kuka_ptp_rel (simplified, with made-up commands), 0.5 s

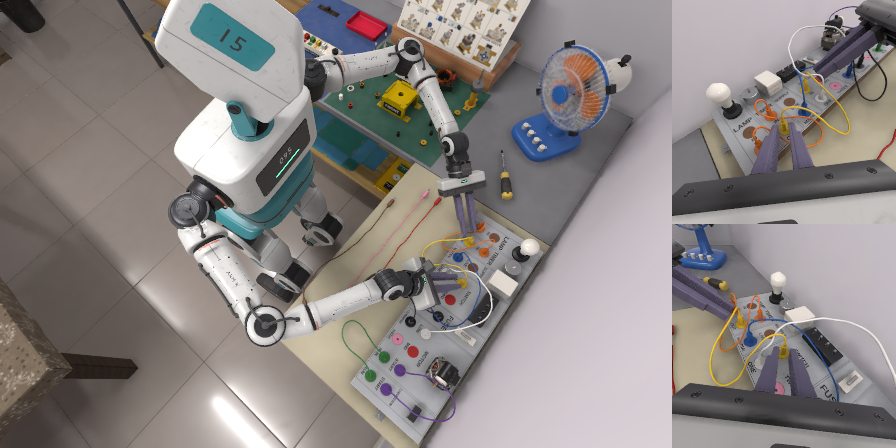R joints 77 24 -92 80 -118 31 21, 655 33 81, 55 56 -61, 72 -69 2, 18. L joints 76 59 -93 93 -85 23 -18, 621 210 70, 59 -53 -61, -68 -73 -3, 18. Torso joints 328. Base. Camera 564 -332 1096, -26 31 -91, 84 54 -6

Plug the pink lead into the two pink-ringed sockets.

R: PTP_REL {A1 17.59, A2 -1.71, A3 2.45, A4 4.45, A5 21.38, A6 31.93, A7 -11.96}
L: PTP_REL {A1 14.94, A2 -3.24, A3 2.62, A4 1.43, A5 -2.71, A6 33.53, A7 -1.78}
